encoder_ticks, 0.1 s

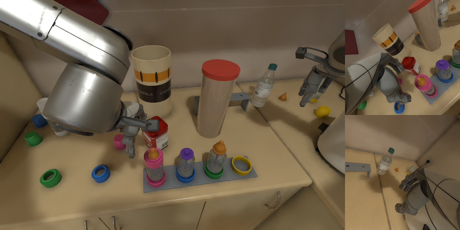R joints 121 104 -117 113 -108 75 -103, 513 -497 224, 0 0 -100, 70 -71 0, 45, tips 14 20 134, 26 81 136, 7 82 135, -11 44 71. L joints 134 48 -110 133 -105 55 -72, 430 40 204, 0 0 -100, -98 19 0, 71, tips 11 -7 134, 26 -93 135, 7 -94 135, -11 -44 71. Torso joints 741. Base. Head -8 42. Camera 137 -14 546, 73 -10 -67, -14 -99 0
3422,3235,718,3333,825,2899,875,45,14,20,134,26,81,136,7,82,135,-11,44,71,3569,2592,798,3565,852,2674,1231,71,11,-7,134,26,-93,135,7,-94,135,-11,-44,71,741,0,0,2048,1958,2526

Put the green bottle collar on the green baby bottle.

3421,3234,718,3333,824,2897,877,45,13,20,134,26,81,135,7,81,135,-11,44,71,3564,2613,756,3585,855,2746,1350,72,12,-7,134,26,-95,135,7,-95,135,-11,-44,71,741,0,0,2048,1960,2525
